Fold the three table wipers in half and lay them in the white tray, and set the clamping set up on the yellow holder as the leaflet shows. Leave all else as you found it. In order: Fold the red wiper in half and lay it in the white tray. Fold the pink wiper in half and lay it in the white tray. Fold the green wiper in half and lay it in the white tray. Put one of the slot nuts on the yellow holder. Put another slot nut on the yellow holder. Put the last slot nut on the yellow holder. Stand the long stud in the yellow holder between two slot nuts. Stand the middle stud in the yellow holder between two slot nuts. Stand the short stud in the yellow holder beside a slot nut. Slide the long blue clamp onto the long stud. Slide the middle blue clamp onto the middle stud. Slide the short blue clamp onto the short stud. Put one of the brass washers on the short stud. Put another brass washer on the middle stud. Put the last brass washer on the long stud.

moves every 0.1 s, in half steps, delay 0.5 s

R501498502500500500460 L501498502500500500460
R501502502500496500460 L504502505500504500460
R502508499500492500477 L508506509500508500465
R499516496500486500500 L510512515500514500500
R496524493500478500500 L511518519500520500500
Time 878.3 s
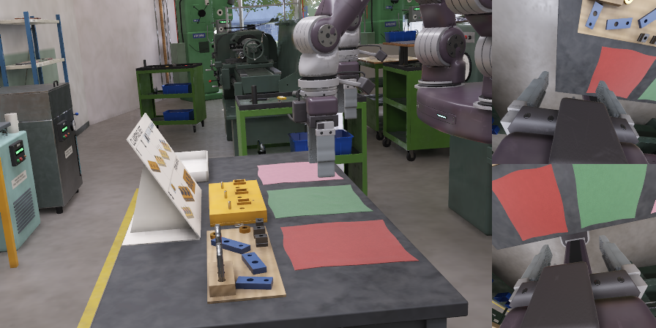C514 R555555602499600500497500600094e598447623 L526561497500600500497500600094e578463519

R494532489498470501500 L513526523500528500500
R491536486498466501500 L519532529500534500500
R493540485500462500500 L520536533500538500500
R493542485500460500500 L520536533500538500500
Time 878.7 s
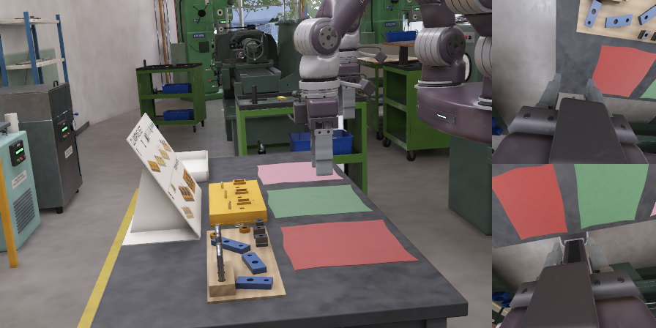C514 R555556601500600500493500600050e598447622 L527562498500600500501500600050e578463519

R491542486498462501500 L521536532500538500500
R491542486498462501500 L520536533501538502500
R493542485500462500500 L521536532501538502500
R493540485498460501500 L521536532500538500500
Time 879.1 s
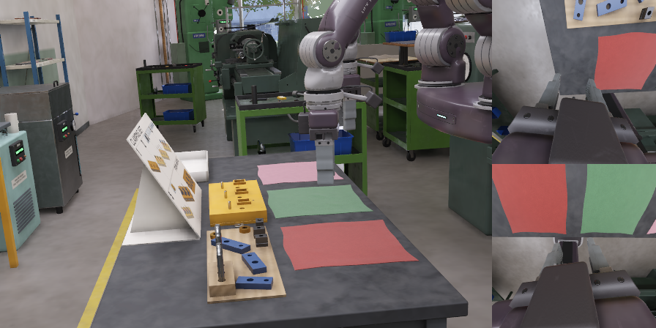C514 R553564599500600500471500596050e592451619 L529569503500600500523500597050e577463521

R493542485498460501500 L520536533500538500500
R491542486500462500500 L520536533500536500500
R491542486500462500500 L518536532500538500500
R493542485498462501500 L518536532500538500500
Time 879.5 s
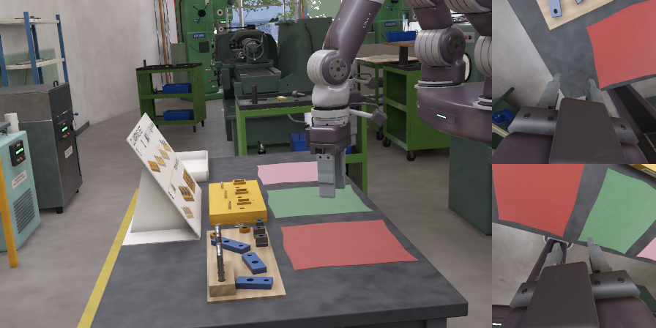C514 R551573595500600500445500583050e585457614 L533577509500600500549500587050e575465523

R493542485498462501500 L520536533501538502500
R493542485498462501500 L521536532501538502500
R491542486498460501500 L521536532500536500500
R491542486498460501500 L520536533500536500500
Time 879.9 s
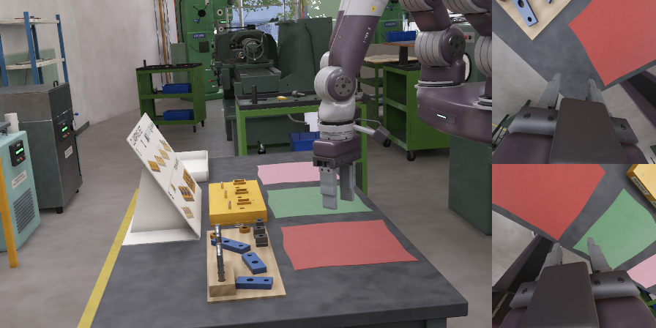C514 R549583592501600500423500564050e580464609 L536585516500600500571500570050e572468525

R491540486500462500500 L518536532500538500500
R492540484500462500500 L518534532501538502500
R493538485498464501500 L519532529501534502500
R494532489498470501500 L516528526498530501500
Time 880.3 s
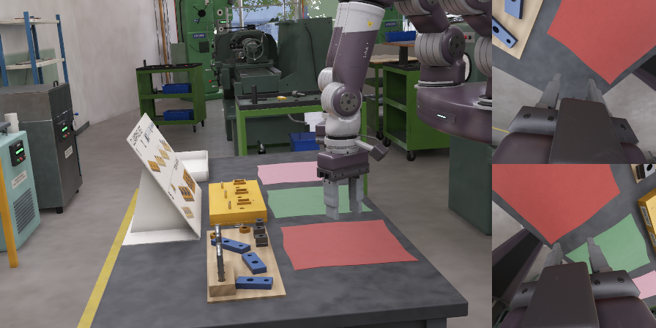C514 R547592588500600500408500539050e575471605 L540594522500600500588500547050e569472528

R496524493498478501500 L514522520498524501500
R498518494498484501500 L510514515500516500500
R497510497500490503500 L506508511500510500500
hold
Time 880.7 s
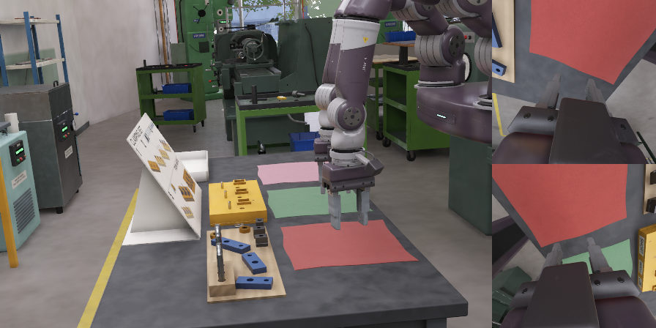C514 R544601585501600500401501511050e570480601 L544602529500600501598500522050e566477532

R503498500500500500500
hold
hold
hold
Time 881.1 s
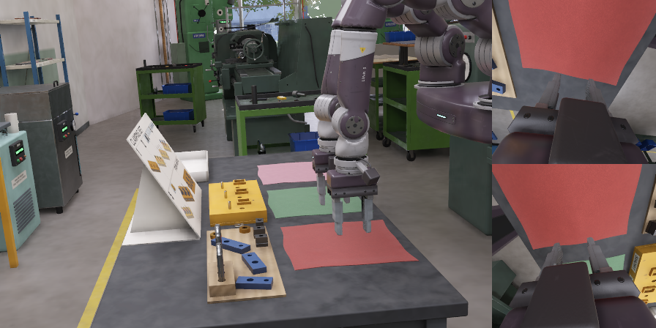C514 R543606583500600500400500496050e568485599 L546606533500600500600500506050e564481534

hold
R503498503 L504496502
hold
R503498503
hold
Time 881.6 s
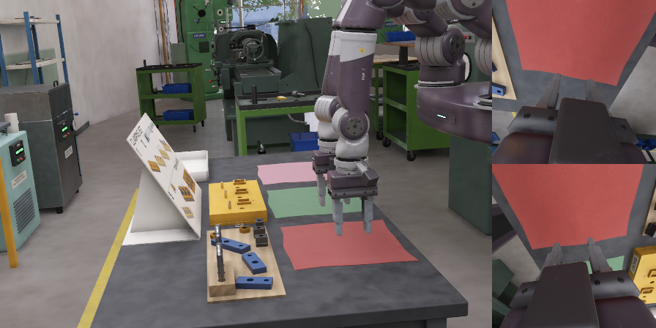C514 R543607583500600500400500495050e568486598 L546607533500600500600500505050e563482535

hold
R501506502 L501506502
R501516502 L501518502
R498530501 L498530501
R496538501 L498538501
R496540501500498500500 L498540501501500502500
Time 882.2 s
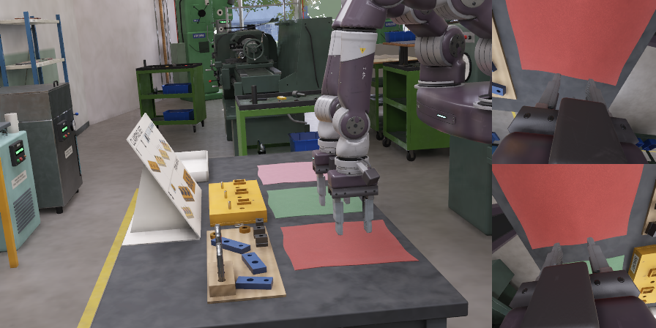C514 R543607583500600500400500495050e568486599 L546606533500600500600500505050e564481535

R497538500 L500540500
R498532501 L500532500
R501524502 L501522502
L504510502
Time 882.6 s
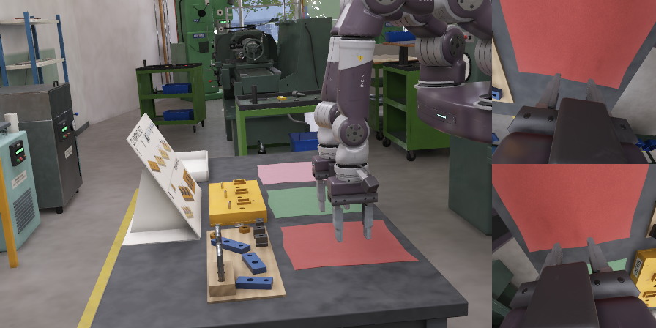C514 R543611583500600500400500495050e567489598 L546611533500600500600500505050e562485535

R501502502 L501502502
R501498502 L501498502500498500500
hold
hold
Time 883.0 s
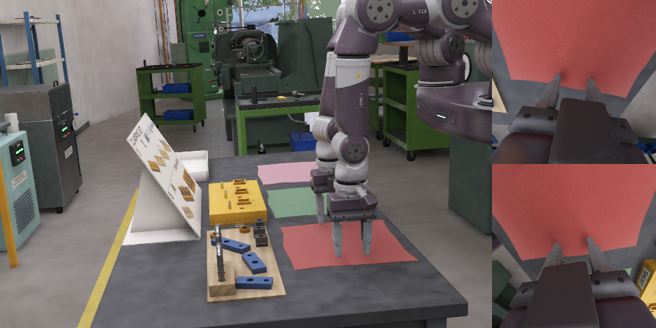C514 R542619583501600500400501494050e565497597 L545619533500600500600500505050e559493534

R501500502 L501500502
R501502502 L501502502
R501504502 L503504500
R501504502 L503504500
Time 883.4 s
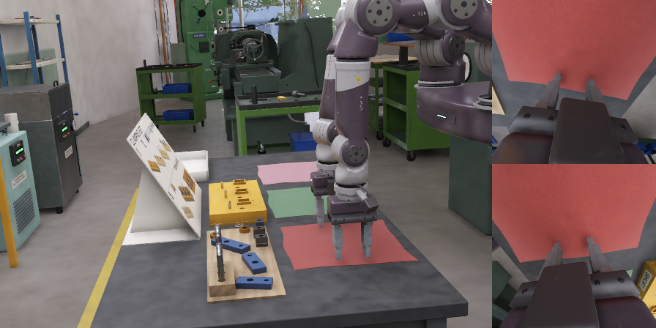C514 R542620583500600500400500494050e564498597 L545620533500600500600500506050e559494534

R503504500 L501502502
R503504500 L501502502
L501502502
R501502502 L501502502
hold
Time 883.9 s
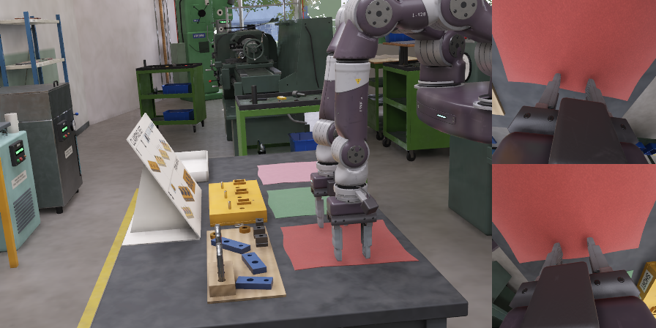C514 R542621583500600500400500494050e564499596 L545621533500600500600500506050e558495534

L501500502
hold
hold
R501500502
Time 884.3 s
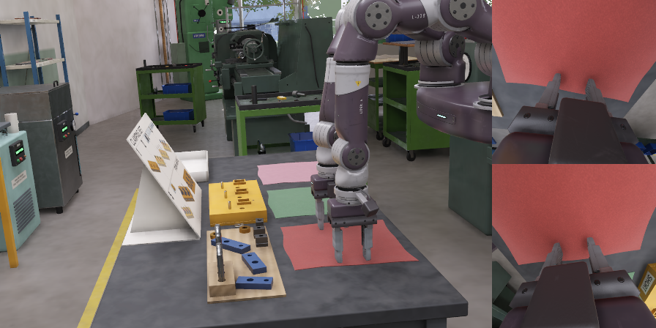C514 R542622583500600500400500494050e564500596 L545622533500600500600500506050e558496534

R501502502 L501502502
hold
hold
R501504502
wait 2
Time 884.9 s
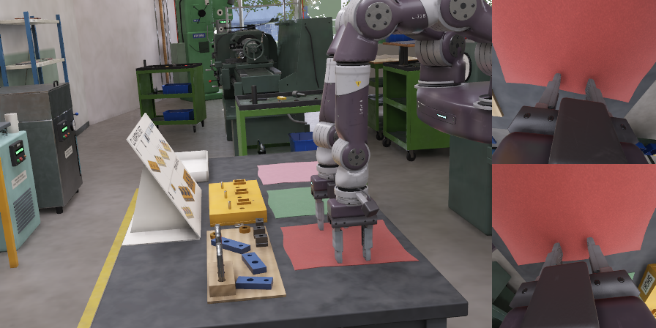C514 R542622583500600500400500494050e564500596 L545622533500600500600500506050e558496534

R501502502 L501504502
hold
L501502502
R501504502500500500494 L501502502500500500494
hold
R503502503 L501502502500500500490
hold
R504504502500500500497 L501504502500500500505
hold
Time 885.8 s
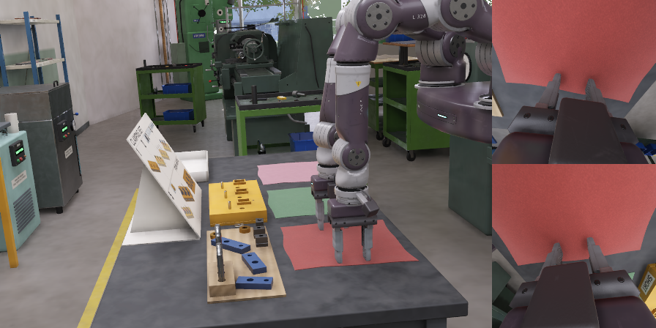C514 R542622583500600500400500494050e564500596 L545622533500600500600500506050e558496534

L504502502
hold
R503502503499500498494 L503502500502500499495
hold
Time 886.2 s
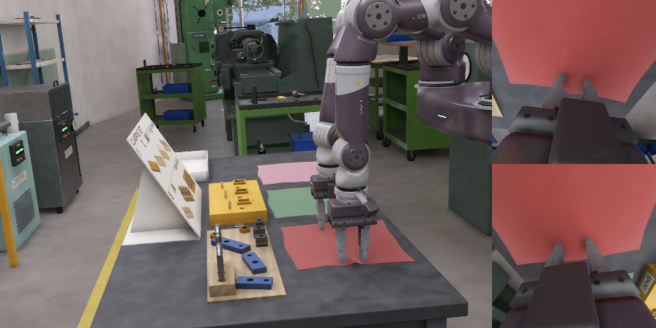C514 R542622583500600500400500494044e564500596 L545622533499600500600501506037e558496534

R504504502 L501504502500500500500
hold
R504504502502500499497 L503502503500500500496
hold
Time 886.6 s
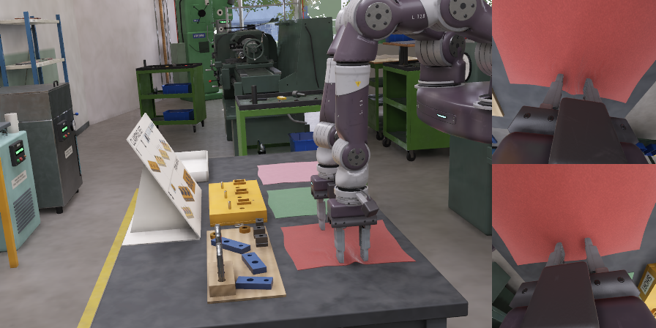C514 R542622583499600500400499494042e564500596 L545622533499600500600501506041e558496534

hold
L501502502
R504502502500500500494 L501504502500500500495
hold
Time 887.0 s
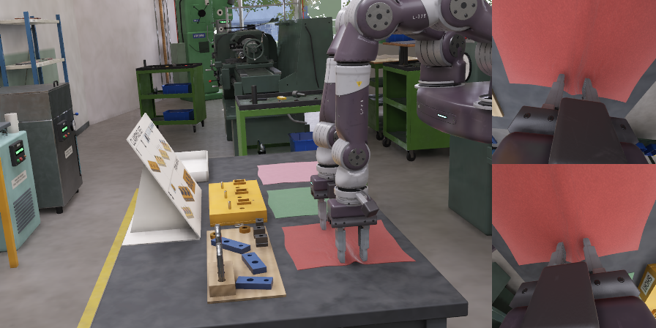C514 R542622583500600500400500494036e564500596 L545622533499600500600501506037e558496534

R503504503 L501502502
hold
R503504503499500498497 L501502502500500500496
hold
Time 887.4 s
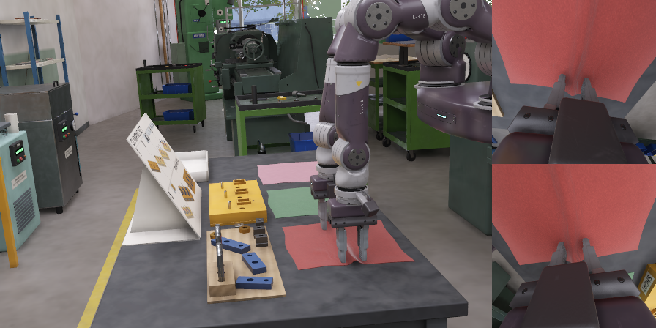C514 R542622583500600500400500494034e564500596 L545622533499600500600501506033e558496534

hold
hold
R504504502500500500495 L501504502500500500495
hold
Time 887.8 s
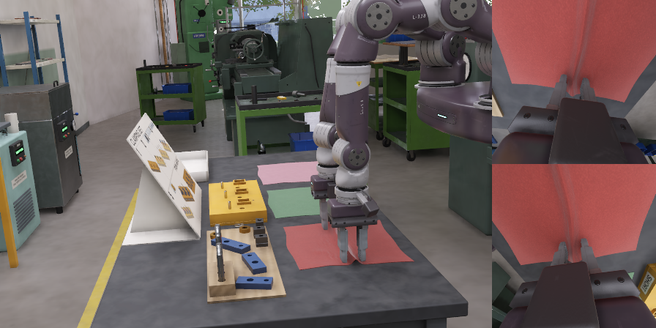C514 R542622583500600500400500494028e564500596 L545622533499600500600501506029e558496534

L501502502
R504504502502500499500
R504504502502500499495 L501502502500500500496
hold
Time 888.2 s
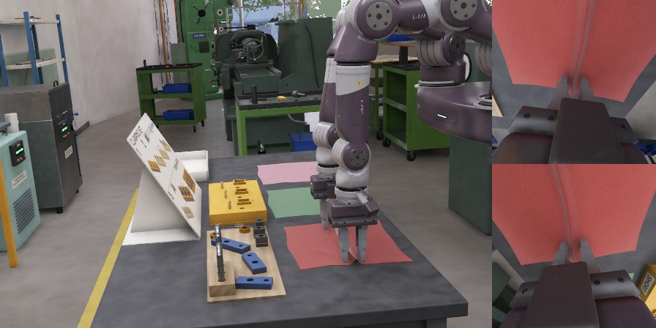C514 R542622583500600500400500494025e564500596 L545622533499600500600501506025e558496534

hold
hold
R504502502500500500496 L500504500500500500495
hold
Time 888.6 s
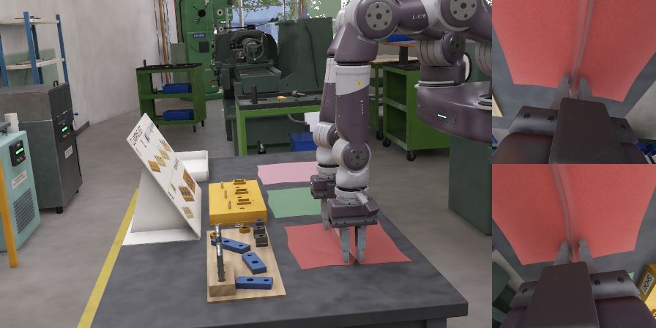C514 R542622583500600500400500494021e564500596 L546622533499600500600501506021e558496534

R503504503 L501502502
hold
R503504503499500498495 L500502500500500500496
hold
hold
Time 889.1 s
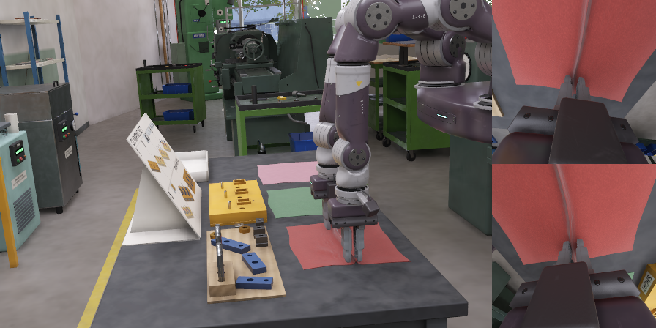C514 R542622583500600500400500494013e564500596 L546622533499600500600501505013e558496534

L501504502
R503504503500500500497 L501504502500500500497
hold
R501498502500500500505 L501498502500500500504
